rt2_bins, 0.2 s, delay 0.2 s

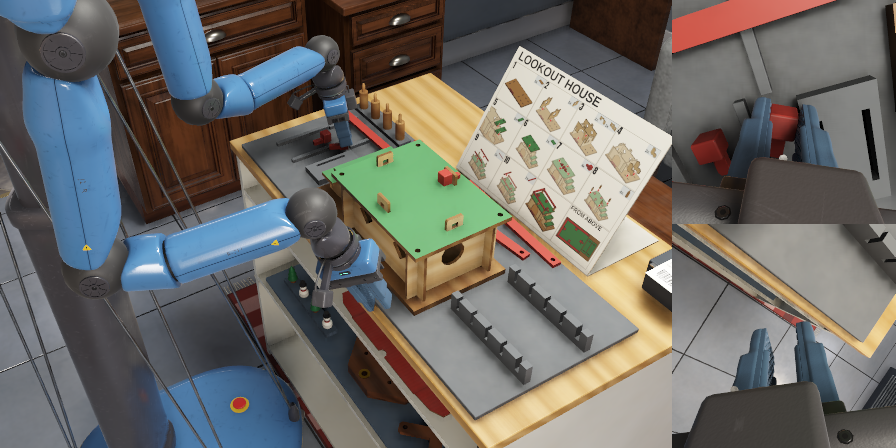R 432 -145 148, 42 9 -90, 90 -19 40, 20. L 365 462 57, 18 2 -98, 8 -100 -1, 21. Base. Camera 430 -1030 1063, -5 76 -65, 100 3 -5

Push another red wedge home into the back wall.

0 128 128 128 128 128 128 202 137 101 153 129 122 137 255 128 128 128
